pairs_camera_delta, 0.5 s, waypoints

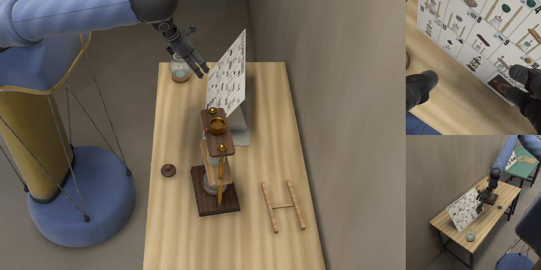R -31 -270 1765, 41 45 79, 53 59 -61, 87, tips 0 -56 177, 15 54 179, -15 54 178. Base. Camera 1421, 1 -66 -75

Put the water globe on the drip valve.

position x=-59 y=-79 z=+175 rotation rx=+5.5 ry=-0.6 rz=+0.5 grip=+34 thumb thumb_x=+0 thumb_y=-18 thumb_z=+0 index index_x=+0 index_y=+18 index_z=+0 middle middle_x=+0 middle_y=+17 middle_z=+0 | base forward=+0 left=+0 turn_left=+0.0
